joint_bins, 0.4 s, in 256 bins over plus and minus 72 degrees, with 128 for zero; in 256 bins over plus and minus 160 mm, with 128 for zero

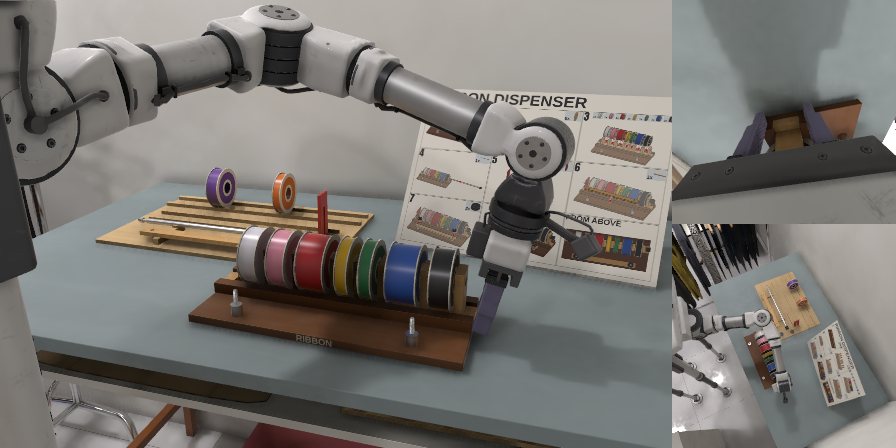R joints 4 99 109 92 79 83 -11, 602 -359 27, -2 21 -98, -99 -14 -1, 52. Torso joints 608. Base. Camera -62 -500 383, 83 45 -33, 47 -88 -2

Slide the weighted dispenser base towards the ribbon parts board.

121 134 120 134 125 126 128 120 128 128 128 128
